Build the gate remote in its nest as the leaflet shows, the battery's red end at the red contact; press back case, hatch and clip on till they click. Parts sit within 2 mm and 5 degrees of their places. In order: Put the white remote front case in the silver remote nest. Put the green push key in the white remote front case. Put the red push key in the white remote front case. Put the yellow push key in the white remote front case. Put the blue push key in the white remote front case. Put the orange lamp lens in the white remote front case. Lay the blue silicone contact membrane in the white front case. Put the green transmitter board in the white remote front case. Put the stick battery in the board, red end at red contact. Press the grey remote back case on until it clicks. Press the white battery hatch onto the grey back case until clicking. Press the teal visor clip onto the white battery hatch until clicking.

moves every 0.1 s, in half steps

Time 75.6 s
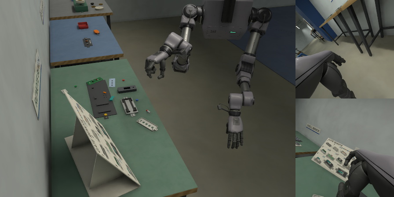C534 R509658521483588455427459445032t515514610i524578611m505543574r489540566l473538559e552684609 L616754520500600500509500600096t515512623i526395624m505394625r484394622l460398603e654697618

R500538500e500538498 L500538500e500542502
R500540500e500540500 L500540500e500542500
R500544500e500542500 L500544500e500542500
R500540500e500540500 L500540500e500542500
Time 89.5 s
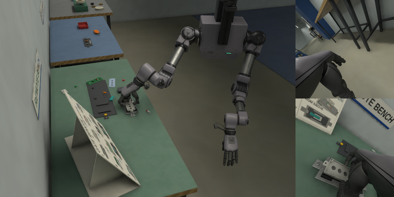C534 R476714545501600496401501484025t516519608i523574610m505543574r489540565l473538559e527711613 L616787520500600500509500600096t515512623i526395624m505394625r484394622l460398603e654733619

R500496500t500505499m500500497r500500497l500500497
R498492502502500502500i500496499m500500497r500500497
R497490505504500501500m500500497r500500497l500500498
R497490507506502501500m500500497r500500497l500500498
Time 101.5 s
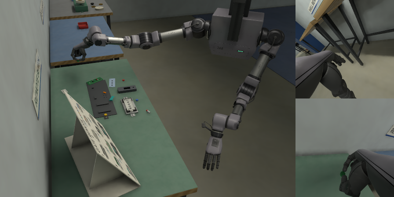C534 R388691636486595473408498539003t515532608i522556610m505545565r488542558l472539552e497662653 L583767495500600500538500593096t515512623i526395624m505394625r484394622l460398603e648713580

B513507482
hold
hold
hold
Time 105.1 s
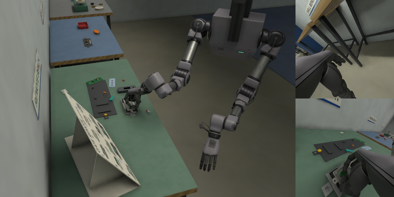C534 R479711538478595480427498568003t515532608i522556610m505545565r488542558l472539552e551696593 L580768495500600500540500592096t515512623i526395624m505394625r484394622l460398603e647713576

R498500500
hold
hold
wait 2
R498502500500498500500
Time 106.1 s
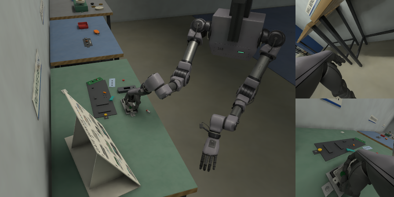C534 R479713538478595479426498568003t515532608i522556610m505545565r488542558l472539552e551697594 L580768495500600500540500592096t515512623i526395624m505394625r484394622l460398603e647713576

hold
hold
hold
Rt501502499i500497498
R500502500t499500500i500499500
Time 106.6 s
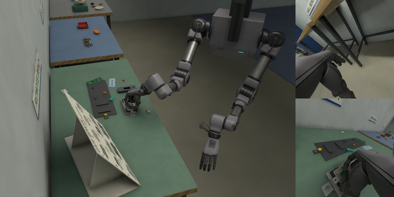C534 R479713538478595479426498568004t516532608i522556610m505545565r488542558l472539552e551697594 L580768495500600500540500592096t515512623i526395624m505394625r484394622l460398603e647713576

Rt500499500i500501500
Rt500499500
Rt500498500i500502500
Ri500502500
Rt500497500i500502500
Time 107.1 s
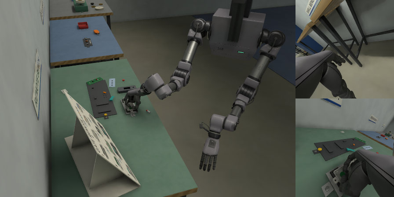C534 R478713538478595479426498568005t516531608i522558610m505545565r488542558l472539552e551697594 L580768495500600500540500592096t515512623i526395624m505394625r484394622l460398603e647713576

Rt500497501
R502498500t500497501
R502494500
R500490500
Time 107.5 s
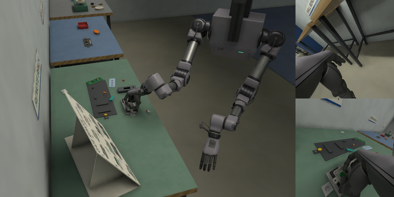C534 R479712538478595479426498568009t516528609i522559610m505545565r488542558l472539552e551697594 L580768495500600500540500592096t515512623i526395624m505394625r484394622l460398603e647713576

R500484500t500501500i500502500m500499503r500499503l500499502
R498480500t500503500m500499505r500499505l500499504
R500478500m500499507r500499506l500499505
R496480503501494494500t500503500m500500506r500499505l500499505
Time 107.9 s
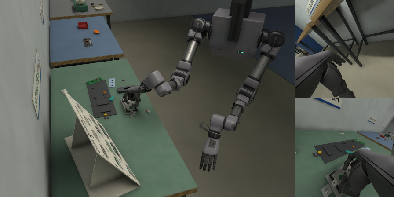C534 R479708538479595479426498567007t516531609i522561610m505544571r489541563l473538557e551696593 L580768495500600500540500592096t515512623i526395624m505394625r484394622l460398603e647713576

R487482508503482483500m500500504
R480488513506468475500m500500502r500500502
R476492516507456468500m500500501r500500501
R478494516507446468500m500500501
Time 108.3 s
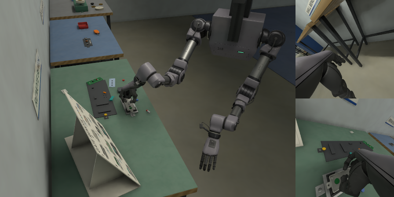C534 R475706541503598481412511546005t516532609i522561610m505544574r489540566l473537559e543693595 L580768495500600500540500592096t515512623i526395624m505394625r484394622l460398603e647713576

R480494515505440469500
R485496519503436471500
R485496521502436475500
R487498522503432479500
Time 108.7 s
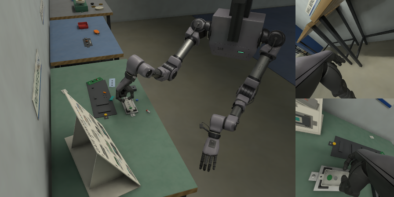C534 R473705546529595492404529502005t516532609i522561610m505544574r489540566l473537559e532691602 L580768495500600500540500592096t515512623i526395624m505394625r484394622l460398603e647713576

R490498524501430482500
R490496528499430484500
R491496532498430486500
R491496534496430488500
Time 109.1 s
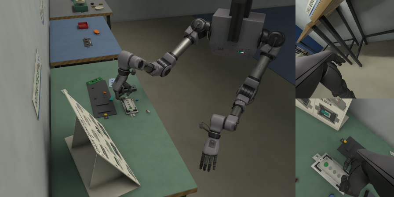C534 R472705553539592510420539455005t516532609i522561610m505544574r489540566l473537559e523689610 L580768495500600500540500592096t515512623i526395624m505394625r484394622l460398603e647713576

R492498536494430491500
R490498540493430493500
R489500542491432493500
R489502546489432496500
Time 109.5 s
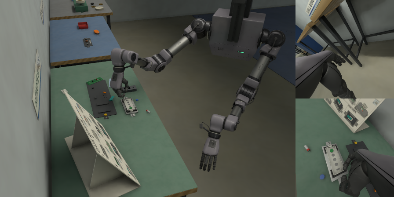C534 R469704562534591525456539419005t516532609i522561610m505544574r489540566l473537559e515686620 L580768495500600500540500592096t515512623i526395624m505394625r484394622l460398603e647713576

R490502550487430496500
R490504552485430496500
R489506557485432496500
R490506560484432499500
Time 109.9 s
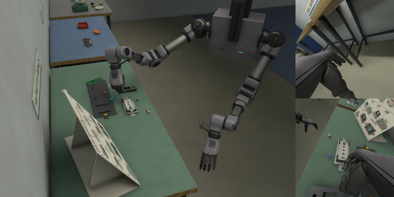C534 R467706574521593529503530405005t516532609i522561610m505544574r489540566l473537559e509684631 L580768495500600500540500592096t515512623i526395624m505394625r484394622l460398603e647713576

R488504565482432499500
R489502567480432499500
R490502573478432500500
R490502577478432500500
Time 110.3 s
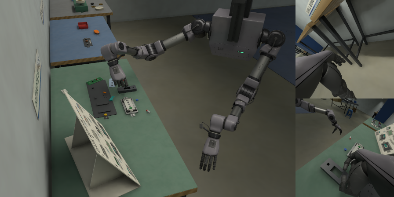C534 R464706588507597522550515415005t516532609i522561610m505544574r489540566l473537559e504679646 L580768495500600500540500592096t515512623i526395624m505394625r484394622l460398603e647713576

R491504581478434500500
R493506580478438500500
R493508580480442499500
R496508574484450499500
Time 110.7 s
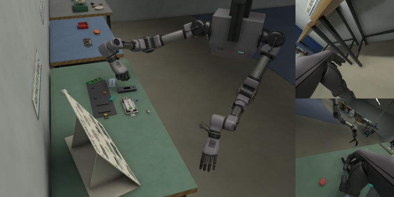C534 R462708605500600507583504444005t516532609i522561610m505544574r489540566l473537559e501673660 L580768495500600500540500592096t515512623i526395624m505394625r484394622l460398603e647713576

R499508565486458498500
R498510551489466498500
R500514538494476499500
R501512520496486499500
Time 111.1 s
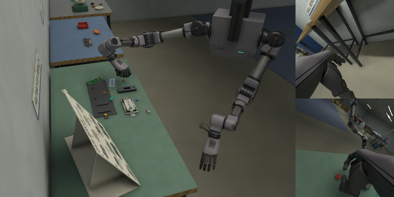C534 R462710615500600500593500463005t516532609i522561610m505544574r489540566l473537559e500668669 L580768495500600500540500592096t515512623i526395624m505394625r484394622l460398603e647713576

hold
R500500502
hold
hold
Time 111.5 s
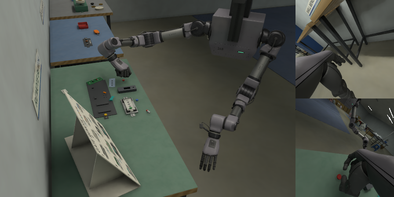C534 R462710615501600500594499465005t516532609i522561610m505544574r489540566l473537559e500667669 L580768495500600500540500592096t515512623i526395624m505394625r484394622l460398603e647713576

R498514500t500496500i501503500
R498526500t500495500i501504500
R500526500
R500518500502500502500
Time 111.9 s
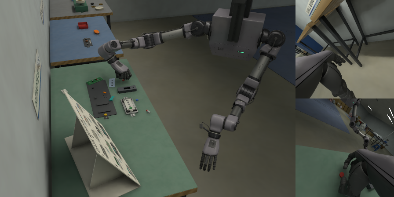C534 R462715615501600500593499464011t516528609i523565610m505544574r489540566l473537559e501670668 L580768495500600500540500592096t515512623i526395624m505394625r484394622l460398603e647713576

R500512500
R500508500
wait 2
R500500500
hold
Rt500504500i500498500
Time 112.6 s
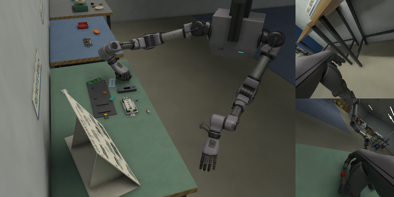C534 R462716615500600501593500464012t516528609i523565610m505544574r489540566l473537559e501671668 L580768495500600500540500592096t515512623i526395624m505394625r484394622l460398603e647713576

Rt500507500i500495500
Ri500495500
Rt500503500i500495500
Ri500494500
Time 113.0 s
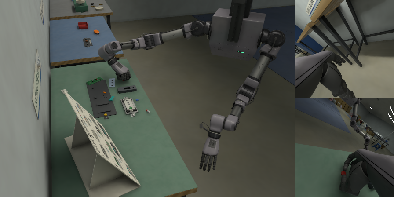C534 R462716616500600501593500464003t516534609i522559610m505544574r489540566l473537559e501671668 L580768495500600500540500592096t515512623i526395624m505394625r484394622l460398603e647713576

Rt500501500i500494500
Rt500498499i500499499
Rt500502498i500498498m500500499r500500499
R500500500t501504497i500497497m500500497r500500497l500500498
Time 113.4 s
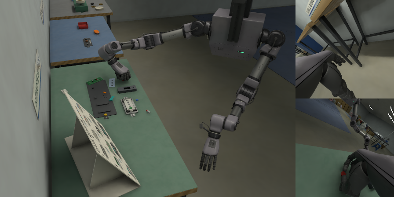C534 R462716616500600501593500464003t515533608i522557610m505544574r489540565l473537559e501671668 L580768495500600500540500592096t515512623i526395624m505394625r484394622l460398603e647713576

R500494500t501503498
R500486500t501504499i500495498m500500497r500500497l500500497
R500482500m500500497r500500497
R500482500m500500497l500500498
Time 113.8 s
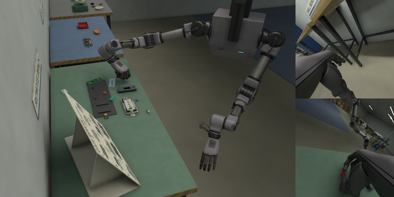C534 R462713616500600501593500464003t516532609i522556610m505544570r489540561l473537556e501669669 L580768495500600500540500592096t515512623i526395624m505394625r484394622l460398603e647713576

R500480500t500505498m500500497r500500497l500500498
R500480500
R500486500m500500497r500501498l500501498
hold
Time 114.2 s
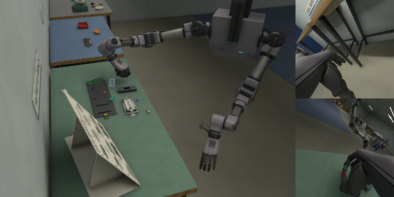C534 R462710615500600501593500465003t515532609i522556610m505544566r488541558l473538554e500668669 L580768495500600500540500592096t515512623i526395624m505394625r484394622l460398603e647713576

hold
Rm500501499r500501499l500501499
R502500498500502500500
R502494488500508500500
R504488473500516500500
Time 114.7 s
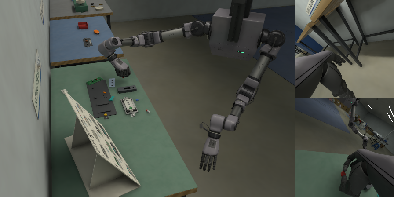C534 R462709615500600501593500462003t515532609i522556610m505545565r488542557l472539552e500667669 L580768495500600500540500592096t515512623i526395624m505394625r484394622l460398603e647713576

R509486456498530500500
R513486441498546500500
R513488429500558500500
R516492414500566500500
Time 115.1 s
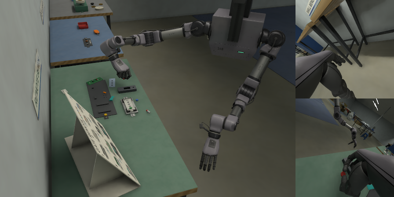C534 R464707603500600501576500436003t515532609i522556610m505545565r488542557l472539552e500666671 L580768495500600500540500592096t515512623i526395624m505394625r484394622l460398603e647713576

R519494404498570500500
R520496401498572500500
R520498399498572500500
R520502397498572500500
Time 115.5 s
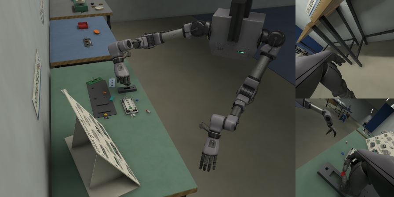C534 R468706582501600501534501406003t515532609i522556610m505545565r488542557l472539552e502672669 L580768495500600500540500592096t515512623i526395624m505394625r484394622l460398603e647713576

R519504393498572502500
R519506393498572502500
R518508400498572502500
R518510410498568502500
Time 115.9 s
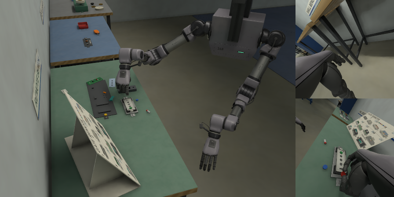C534 R472707561501600500483500401003t515532609i522556610m505545565r488542557l472539552e512693647 L580768495500600500540500592096t515512623i526395624m505394625r484394622l460398603e647713576

R516512422500562502500
R514512437500554502500
R510512452500542502500
R508512464502534502500
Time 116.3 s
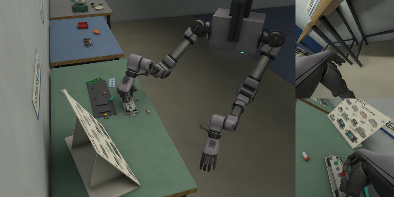C534 R475709547501600499446500416003t515532609i522556610m505545565r488542557l472539552e526702625 L580768495500600500540500592096t515512623i526395624m505394625r484394622l460398603e647713576

R506514473502522502500
R506512477500510502500
R504508487500504502500
hold
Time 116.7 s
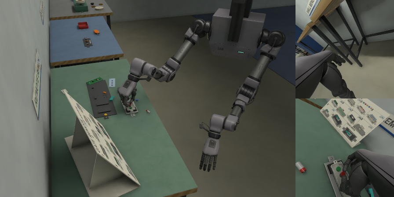C534 R476711542500600500438500422003t515532609i522556610m505545565r488542557l472539552e532703618 L580768495500600500540500592096t515512623i526395624m505394625r484394622l460398603e647713576

hold
hold
R500502500
R502502500500498500500
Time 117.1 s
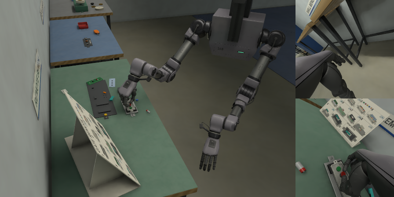C534 R476711542500600500438500422003t515532609i522556610m505545565r488542557l472539552e532703618 L580768495500600500540500592096t515512623i526395624m505394625r484394622l460398603e647713576

R502504500
R500506500
R500508500
R500508500
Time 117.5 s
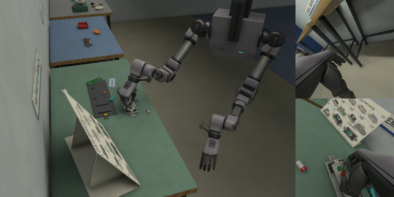C534 R476712542500600500438500421003t515532609i522556610m505545565r488542557l472539552e532704618 L580768495500600500540500592096t515512623i526395624m505394625r484394622l460398603e647713576

hold
Rt502505498
hold
hold
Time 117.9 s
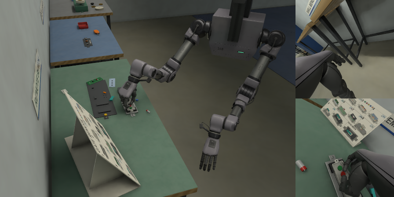C534 R476713542500600500438500421003t516532609i522556610m505545565r488542557l472539552e532704618 L580768495500600500540500592096t515512623i526395624m505394625r484394622l460398603e647713576

Rt501503499i500498499
Rt499500500i500499500
Rt499499500i500501500
hold
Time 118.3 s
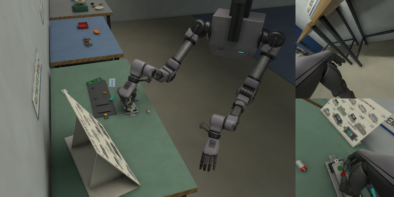C534 R476713542500600500438500421004t515532609i522557610m505545565r488542557l472539552e532704618 L580768495500600500540500592096t515512623i526395624m505394625r484394622l460398603e647713576

Rt500498500i500502500
Ri500504500m500499504r500499504l500499503
Rt501500500m500499507r500499505l500499505
Rt500501500m500499507r500499506
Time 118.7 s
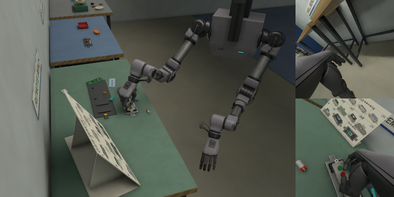C534 R476713542500600500438500421006t515531609i522561610m505543570r489541561l473538556e532704618 L580768495500600500540500592096t515512623i526395624m505394625r484394622l460398603e647713576

R500498500m500500505r500499505l500499504
R500494500m500500503
R500490500
R500486500r500500501l500500501
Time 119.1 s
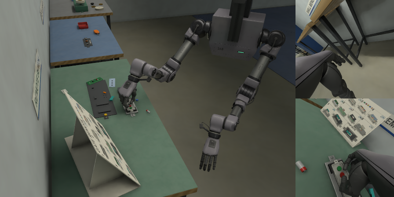C534 R476711542500600500438500421006t515531609i522561610m505543574r489540565l473537559e532703618 L580768495500600500540500592096t515512623i526395624m505394625r484394622l460398603e647713576

R500480500
R500478500
R493478495496502503500
R480482489489504510500
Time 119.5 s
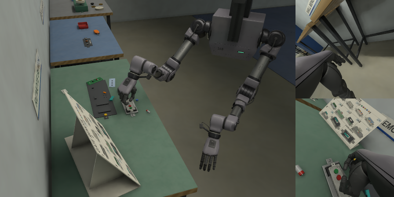C534 R475707541498600498437497422006t515531609i522561610m505543574r489540566l473537560e531702617 L580768495500600500540500592096t515512623i526395624m505394625r484394622l460398603e647713576

R465488484481508517500
R452492478472512527500
R438496468472514525500
R426500457482514513500
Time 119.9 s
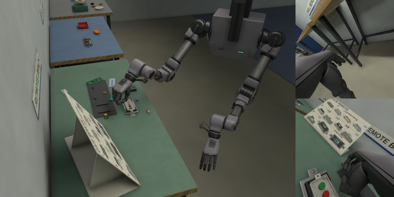C534 R463705535482597482433475430006t515531609i522561610m505543574r489540566l473537560e531703619 L580768495500600500540500592096t515512623i526395624m505394625r484394622l460398603e647713576

R417502453498514498500
R421504454514514484500
R437506464520512476500
R457510475521510478500
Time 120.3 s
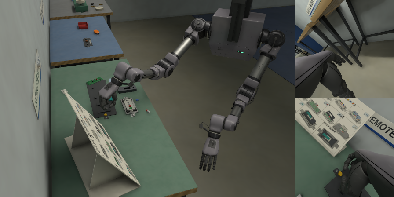C534 R448707526493599492425489435006t515531609i522561610m505543574r489540566l473537560e527686603 L580768494500600500540500592096t515512623i526395624m505394625r484394622l460398603e647713576

R471512483517508483500
R480514487512506488500
R489510492507502495500
hold
